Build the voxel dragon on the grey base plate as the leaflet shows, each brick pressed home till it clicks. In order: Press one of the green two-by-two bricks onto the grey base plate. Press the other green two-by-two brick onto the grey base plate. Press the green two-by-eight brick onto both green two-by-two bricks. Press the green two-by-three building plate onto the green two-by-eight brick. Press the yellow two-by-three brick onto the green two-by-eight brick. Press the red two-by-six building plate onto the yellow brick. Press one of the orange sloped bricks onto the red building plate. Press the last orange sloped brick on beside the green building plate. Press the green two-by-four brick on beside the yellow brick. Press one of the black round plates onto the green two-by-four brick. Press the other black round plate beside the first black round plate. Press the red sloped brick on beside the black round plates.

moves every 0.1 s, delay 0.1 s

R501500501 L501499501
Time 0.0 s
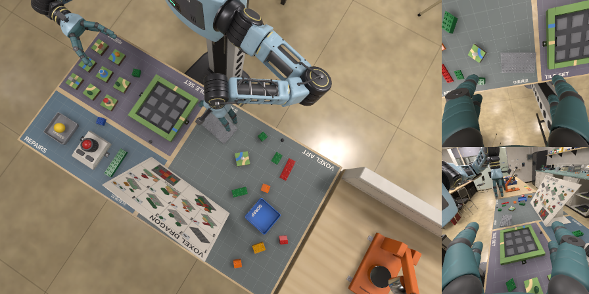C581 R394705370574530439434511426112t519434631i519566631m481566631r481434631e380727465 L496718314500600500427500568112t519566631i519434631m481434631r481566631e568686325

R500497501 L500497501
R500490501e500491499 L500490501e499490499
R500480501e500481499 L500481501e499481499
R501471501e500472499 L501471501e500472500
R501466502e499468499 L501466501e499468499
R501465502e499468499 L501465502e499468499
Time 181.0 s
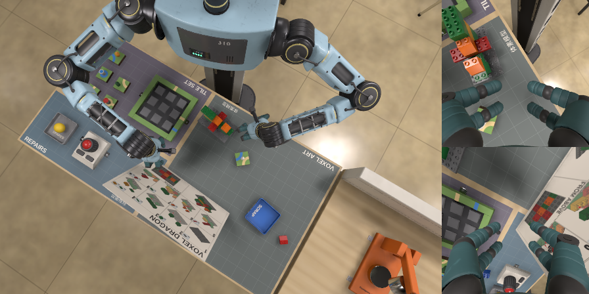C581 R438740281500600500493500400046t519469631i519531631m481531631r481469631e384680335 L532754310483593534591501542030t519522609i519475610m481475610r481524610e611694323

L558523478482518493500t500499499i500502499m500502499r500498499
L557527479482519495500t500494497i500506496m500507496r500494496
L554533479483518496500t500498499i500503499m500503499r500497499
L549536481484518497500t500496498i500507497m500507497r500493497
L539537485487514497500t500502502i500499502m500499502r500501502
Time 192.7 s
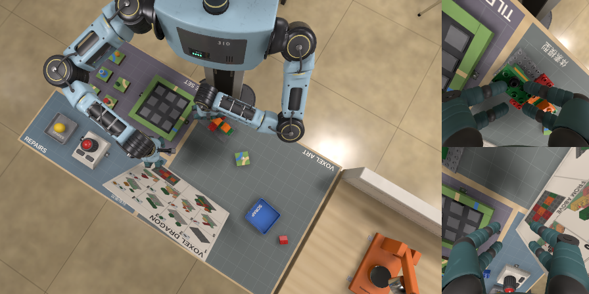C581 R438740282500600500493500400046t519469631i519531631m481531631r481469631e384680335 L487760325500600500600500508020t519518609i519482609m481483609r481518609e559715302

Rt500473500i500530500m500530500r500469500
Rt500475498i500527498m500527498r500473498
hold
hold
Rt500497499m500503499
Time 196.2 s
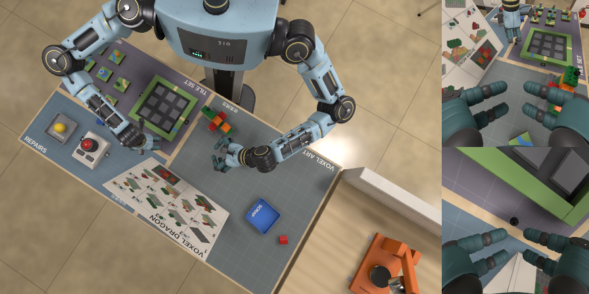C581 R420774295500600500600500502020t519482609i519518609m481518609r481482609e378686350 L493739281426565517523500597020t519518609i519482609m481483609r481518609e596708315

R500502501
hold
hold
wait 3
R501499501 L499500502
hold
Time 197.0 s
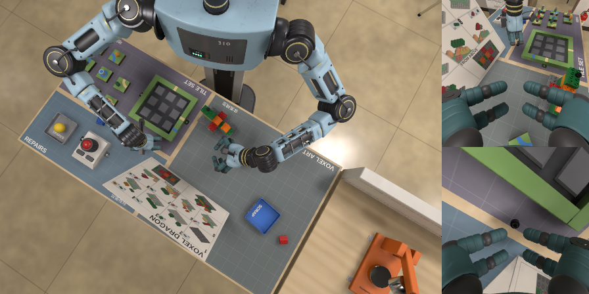C581 R420775295500600500600500503020t519482609i519518609m481518609r481482609e378687349 L493739280425564516522500598020t519518609i519482609m481483609r481518609e597708316

hold
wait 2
R500504501500499500500
R500508502
R500512502
R500512501
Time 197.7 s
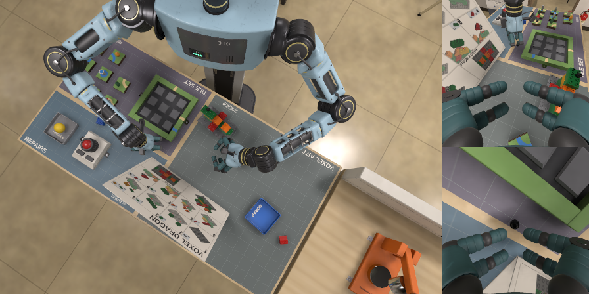C581 R420776295500600500600500503020t519482609i519518609m481518609r481482609e378687349 L493739281425564517522500598020t519518609i519482609m481483609r481518609e597708316

R500509501
R500506501
hold
hold
hold
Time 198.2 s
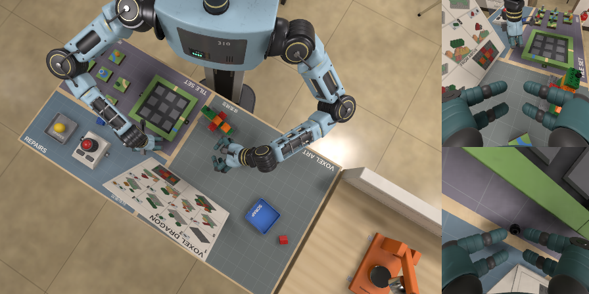C581 R420780295500600500600500504020t519482609i519518609m481518609r481482609e379689349 L493739281425564517522500598020t519518609i519482609m481483609r481518609e597708316

hold
Rt500505500i500495500m500495500r500505500
hold
Rt500505500m500495500r500505500
Rt500505500i500495500m500495500r500505500
Rt500505500i500495500m500495500r500505500
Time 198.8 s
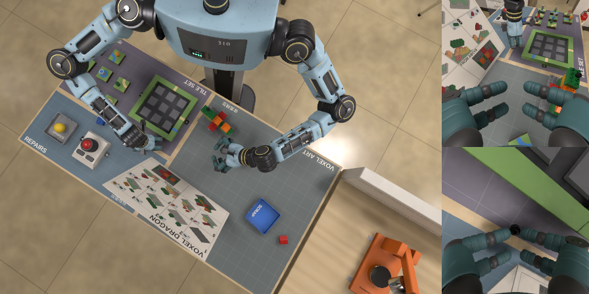C581 R420780295500600500600500504010t519487609i519514609m481514609r481487609e379689349 L493739281425564517522500598020t519518609i519482609m481483609r481518609e597708316

R500500500t500505500m500495500r500505500
Rt500505500i500495500m500495500r500505500
Rt500500499i500500499m500495500r500505500
Rt500501499i500499499m500499500r500501500
Rt500503497i500495497m500498498r500502498
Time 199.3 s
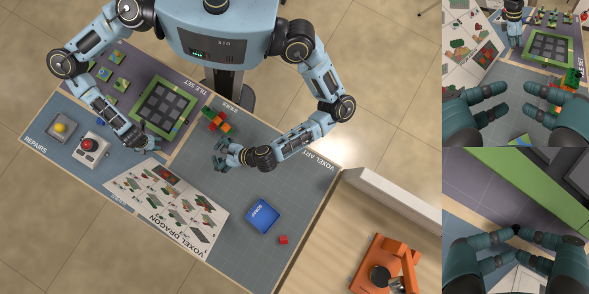C581 R420780295500600500600500504005t519490610i519512610m481507609r481493609e379689349 L493739281425564516522500598020t519518609i519482609m481483609r481518609e597708316

Rt500505496i500493495m500495495r500504495
Rt500506496i500491494m500493494r500506494
Rm500494495
hold
Rr500505497
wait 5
R504492503
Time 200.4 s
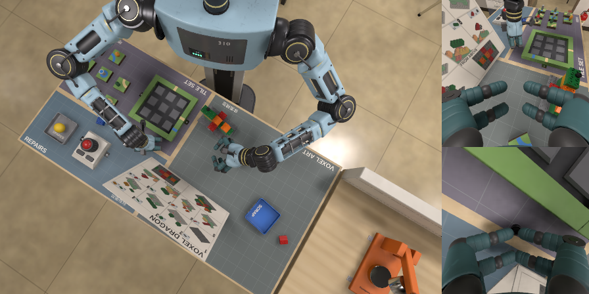C581 R420780295500600500600500504005t519490609i519512609m481506607r481494607e379689349 L493739281425564517522500598020t519518609i519482609m481483609r481518609e597708316

R509483505500501500500
R520472510500502500500
R530465516500504500500
R542462522500505500500 L501499501
R551462526500506500500e504495489
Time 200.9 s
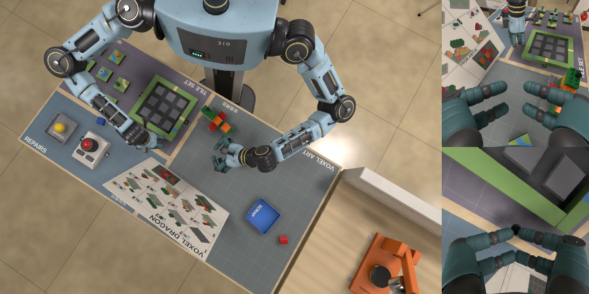C581 R425773297500600500600500502005t519490609i519512609m481506607r481494607e378687349 L493739281425564517522500598020t519518609i519482609m481483609r481518609e597708316

R557464528501506500500
R561468529501506500500
R564473530501506500500
R566478531500506500500
R567483531500506500500
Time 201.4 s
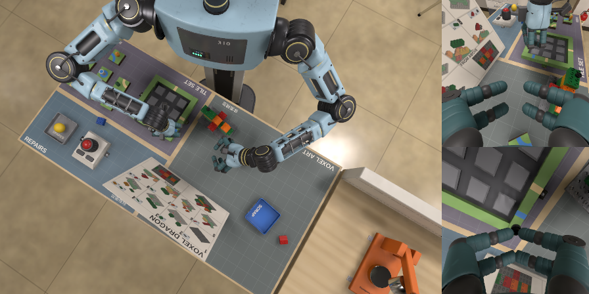C581 R447760308500600500600500493005t519490609i519512609m481506607r481494607e382687343 L493739281425564517522500598020t519518609i519482609m481483609r481518609e597708316

R567487530500506499500
R565488527500506499500e547518461
R560491524500506499500
R546499518500505499500
R531508512
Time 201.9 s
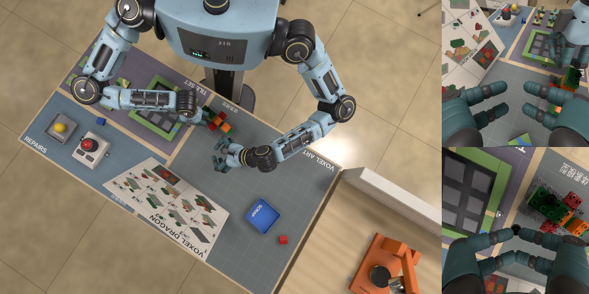C581 R473754318499600499599500485005t519490609i519512609m481506607r481494607e398694327 L493739281425564517522500598020t519518609i519482609m481483609r481518609e597708316

R517510507
hold
hold
hold
hold
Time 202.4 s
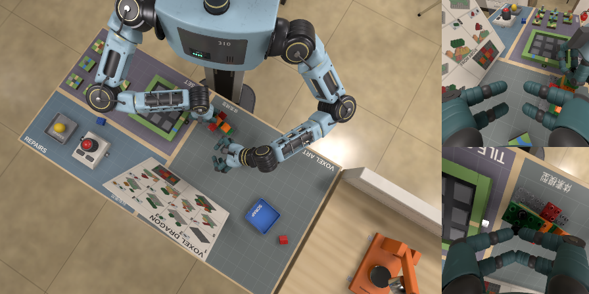C581 R482756321500600500598500482005t519490609i519512609m481506607r481494607e405698324 L493739281425564517522500598020t519518609i519482609m481483609r481518609e597708316

hold
hold
R498500501
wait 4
R501501503
R502503505
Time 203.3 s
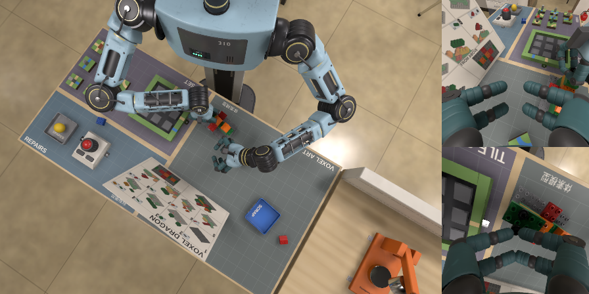C581 R481756321500600500598500482005t519490609i519512609m481506607r481494607e405698324 L493739281425564517522500598020t519518609i519482609m481483609r481518609e597708316

R502504505
R501504504
R500503503
R500502503
R500502502
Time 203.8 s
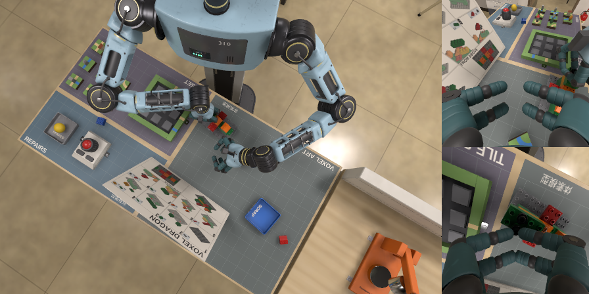C581 R482758322500600500598500482005t519490609i519512609m481506607r481494607e406699324 L493739281425564517522500598020t519518609i519482609m481483609r481518609e597708316

R500502502
hold
hold
hold
R500503501
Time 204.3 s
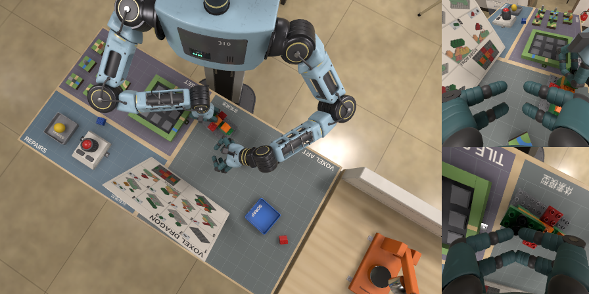C581 R482759323500600500598500482005t519490609i519512609m481506607r481494607e406699324 L493739281425564517522500598020t519518609i519482609m481483609r481518609e597708316

R500506501
R499508501
R499508501500501500500
R499508501
hold
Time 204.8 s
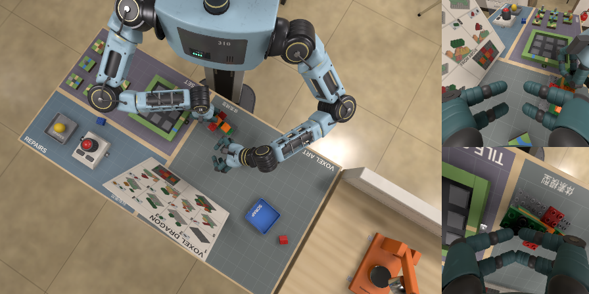C581 R482760323500600500598500482005t519490609i519512609m481506607r481494607e406700325 L493739281425564516522500598020t519518609i519482609m481483609r481518609e597708316

hold
R500506501
R500503501
R500500501
R500499501
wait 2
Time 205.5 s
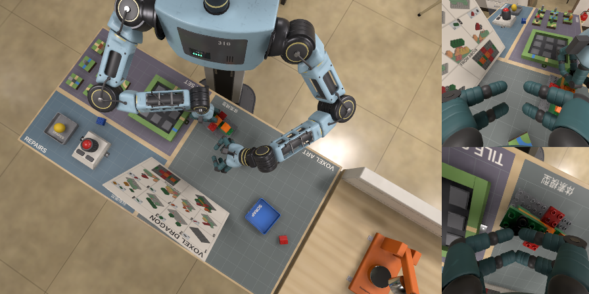C581 R482760323500600501598500482005t519490608i519512608m481506607r481494607e406700325 L493739281425564517522500598020t519518609i519482609m481483609r481518609e597708316

hold
Rt500503498i500495497m500498498r500503498
Rt500500499i500500499m500500499r500499500
R500500501t500498500i500502500m500502500r500498500
Rt500495500i500505500m500504500r500496500
Rt500491500i500509500m500510500r500491500
Rt500493500i500506500m500510501r500491501
Rt500496500i500502500r500492501
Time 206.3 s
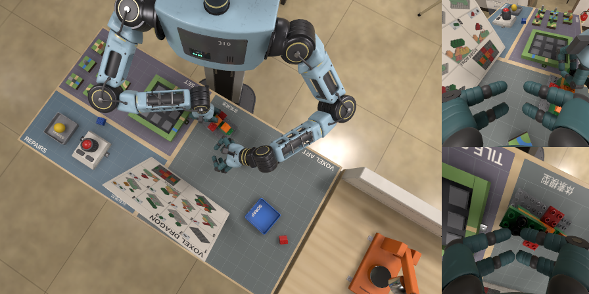C581 R482760323500600500598500482014t519486609i519516609m481510607r481490607e406700325 L493739281425564517522500598020t519518609i519482609m481483609r481518609e597708316

Rm500504501
Rm500502501r500498501
Rr500499501
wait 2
Lt500502503i500499503m500498503r500502503
Lt500511513i500489513m500488513r500512513
Lt500527521i500471522m500470522r500529522
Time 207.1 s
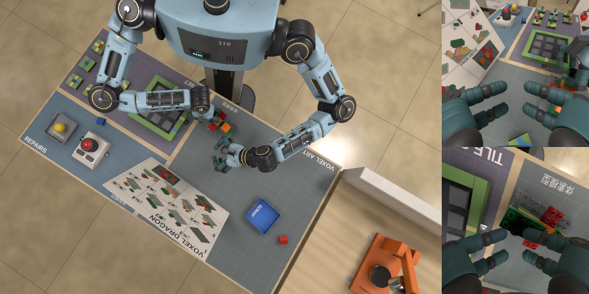C581 R482760323500600500598500482020t519482609i519518609m481518609r481482609e406700325 L493739281425564517522500598022t519519611i519481610m481482610r481519610e597708316

Lt500538519i500459520m500459520r500541520
Lt500537509i500463511m500463511r500537511
Lt500523502i500478503m500478503r500522503
Lt500511499i500488499m500488499r500512499
hold
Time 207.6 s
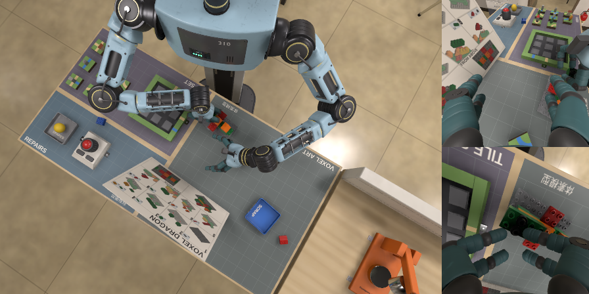C581 R482760323500600500598500482020t519482609i519518609m481518609r481482609e406700325 L493739281425564517522500598110t519564631i519438632m481438632r481562632e597708316

hold
R498490501501501500500 L503493497500497500500t500488500i500511500m500512500r500488500
R496481502502504500500 L508487491500494500500m500512500
R492473502505509499500 L515487481500488500500t500489500m500511500r500488500
R489472502508514498500 L521492473500483500500t500489499i500509499m500510499r500490499
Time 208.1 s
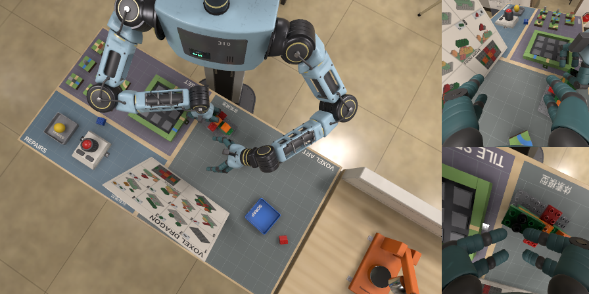C581 R481756323500600501598500479020t519482609i519518609m481518609r481482609e405699325 L495737279425564514518500598096t519556631i519444632m481444632r481556632e598707316

R486475501510519497500 L527499467500479500500t500489500i500510500m500511500r500489500
R486478500511521496500 L529503464500477500500t500489500i500510500m500511500r500489500
R486482498512522495500 L531506462499476500500t500489500i500511500m500512500r500488500
R487485496512522494500 L531508462499475500500t500495500i500510500m500504500r500496500
R487487495512523494500 L531508461499475500500t500495500i500503500m500504500r500495500
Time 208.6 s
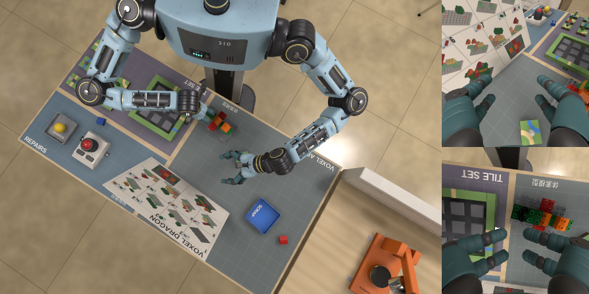C581 R477747323508599514589500455020t519482609i519518609m481518609r481482609e398697328 L505737264424564492489500599067t519540631i519457632m481459631r481541631e604703320

R488489494511523493500 L531507462500475500500i500504500m500503500r500497500
R490490492510523492500 L531505461500475500500
R491490490509522491500 L531505461500475499500t500494499i500509499m500509499r500491499
R492490489509522491500 L531504462500475499500t500498500i500502500m500502500r500497500
R492491488509522491500e482494519 L531504461499475500500t500501500r500501500
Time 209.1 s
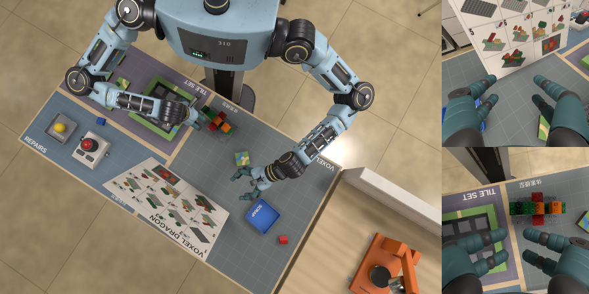C581 R473742320524594523571500429020t519482609i519518609m481518609r481482609e390696336 L518740248431564467456499590055t519535631i519464631m481464631r481535631e607700323

R492491487508523490500 L531504462499474500500i500498500r500503500
R493492486507523489500 L532505461499474500500m500498500
R492491485506523489500 L531505462500475500500
R491491485505523489500 L531506461500475500500
R490491484505523488500 L531507461500475499500
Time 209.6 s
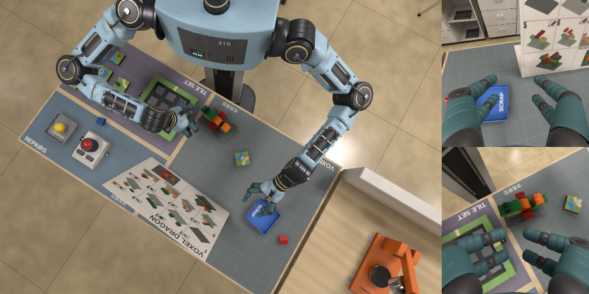C581 R470739314544587522545500411020t519482609i519518609m481518609r481482609e384694344 L531742231446564446429499570058t519537631i519463631m481463631r481537631e607701323

R489490484504523488500 L531508461499474499500
R488490484503523488500 L531510461499474499500
R487489484502523488500 L531512462499474499500
R486488484501523488500 L531515462500475499500e476517487
R484487484501523488500 L531517461500475500500
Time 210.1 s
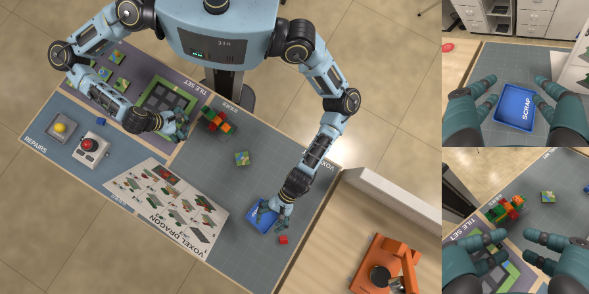C581 R466735307563577509515500401020t519482609i519518609m481518609r481482609e378691354 L544746215468564430409500542058t519537631i519463631m481463631r481537631e601707320

R483487485500522488500 L531520461500475500500
R483487486500521489500 L531523461500474500500
R485489488499518490500 L530527463500475499500
R488491491499514492500 L528530466500476499500
R492494494499509495500 L522531472500481499500
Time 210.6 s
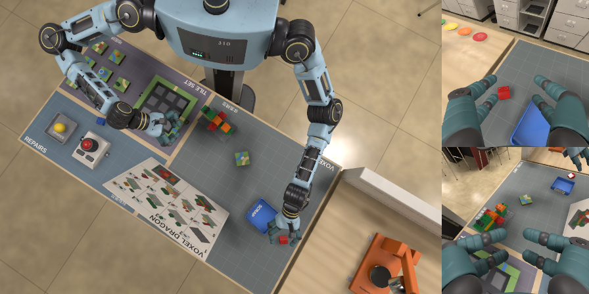C581 R460729300574567490486500401020t519482609i519518609m481518609r481482609e373686366 L557755199492564424400499509058t519537631i519463631m481463631r481537631e589713314

L516529480500485499500
L509521489
hold
hold
hold
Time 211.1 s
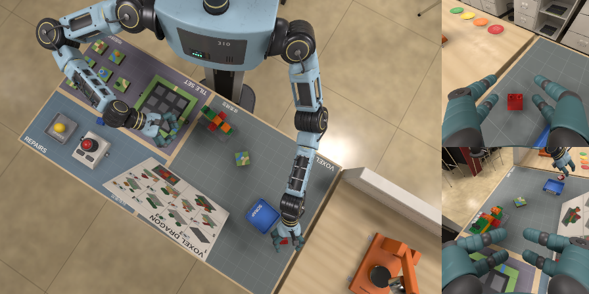C581 R459728299575564485480500402020t519482609i519518609m481518609r481482609e372685369 L563764192505564424400500493058t519537631i519463631m481463631r481537631e578715308

hold
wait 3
R501499502
R502499502 L500499501
hold
R501500501
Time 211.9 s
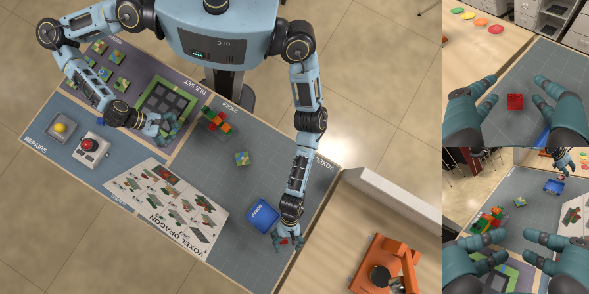C581 R459728299575564485480500402020t519482609i519518609m481518609r481482609e372685369 L563764192505564424400500493058t519537631i519463631m481463631r481537631e577715308

hold
hold
L501505501t500495500i500505500m500505500r500495500
L501511501499499500500
L501516501t500495500i500505500m500505500r500495500
L500517501t500495500i500505500m500505500r500495500
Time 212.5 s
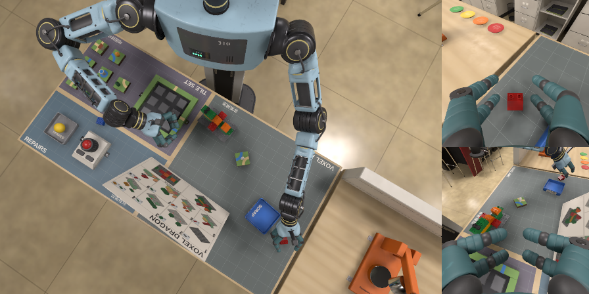C581 R459728299575564485480500402020t519482609i519518609m481518609r481482609e372685369 L563766192506564424400500493051t519533631i519466631m481466631r481534631e576715308

L500514501t500499500i500502500m500502500r500498500
L500510501t500495499i500508499m500508499r500492499
Lt500498499i500504499m500503499r500497499
Lt500493499i500510498m500510498r500491498
Lt500500501i500499500m500499500r500501500
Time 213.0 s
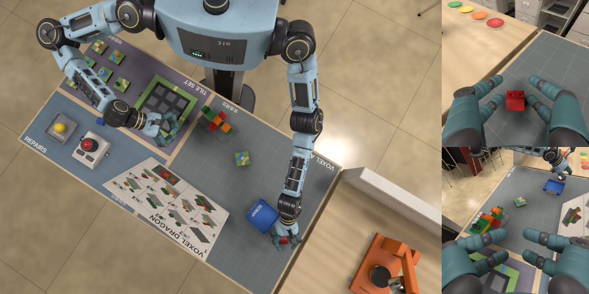C581 R459728299575564485480500402020t519482609i519518609m481518609r481482609e372685369 L563771192506564423400500492039t519528630i519473631m481473631r481527630e574716307

Lt500501501r500502501
Lm500496501
hold
Lt500495500i500504501m500504501r500496501
Li500504500r500495500
Lt500495500i500505500m500505500r500495500
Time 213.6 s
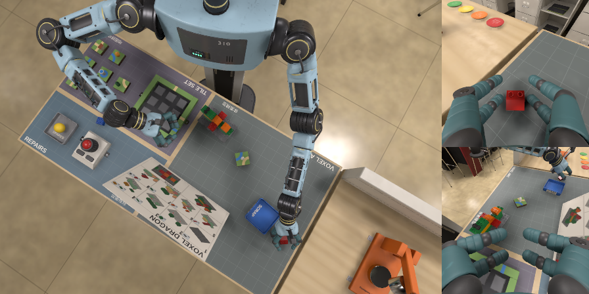C581 R459728299575564485480500402020t519482609i519518609m481518609r481482609e372685369 L563771192506564423400500492039t519528631i519472631m481472631r481528631e574716307

Lt500495500i500505500m500506500r500494500
Lt500496500i500505500m500505500r500495500
Lt500497499i500504499m500505499r500495499
Lt500491496i500514495m500516494r500484494
Lt500485494i500523490m500526489r500475489
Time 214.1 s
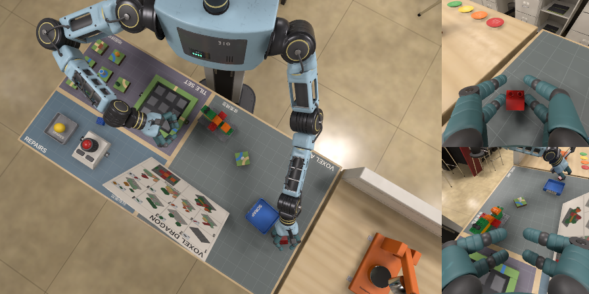C581 R459728299575564485480500402020t519482609i519518609m481518609r481482609e372685369 L563771192506564423400500492024t519520631i519479631m481477632r481522632e574716307

Lt500487495i500520491m500525489
Lt500494498i500510496m500522491r500478491
Lt500511504i500485506m500502500r500498500
Lt500511505i500485507
Lt500509504m500503501r500497501
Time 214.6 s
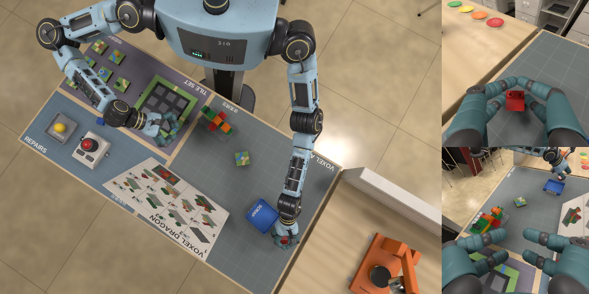C581 R459728299575564485480500402020t519482609i519518609m481518609r481482609e372685369 L563771192506564423400500492000t519510627i519495625m481479631r481521631e574716307

Lm500505500r500495500
L500498502
L499492505500502500500m500506499r500494499
L496484510500505500500m500507498e518498508
L492475519500511500500r500493498
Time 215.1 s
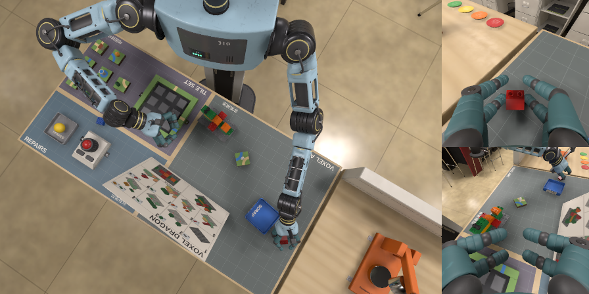C581 R459728299575564485480500402020t519482609i519518609m481518609r481482609e372685369 L563771192506564423400500493021t519519631i519482631m481478632r481522632e574716307

L486471528500516500500m500508498
L481471537500521500500m500508498r500492498
L478472543500524500500m500509497r500491497
L476474546500526501500
L475476548500527501500m500510497
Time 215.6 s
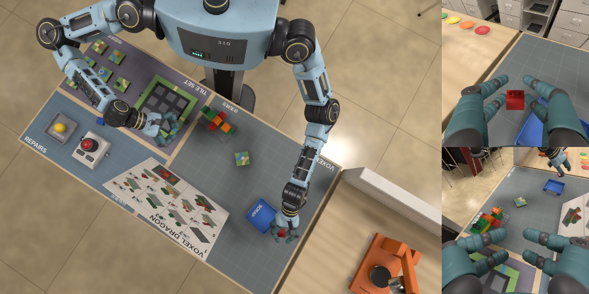C581 R459728299575564485480500402020t519482609i519518609m481518609r481482609e372685369 L558760202491564424401501513021t519519631i519481631m481478632r481522632e589714316

L474479549500528501500m500510497r500490497
L473481550501528501500
L473484550501528501500m500511496r500489496
L472485550501527500500
L472487551500527500500m500512496r500488496e525465507
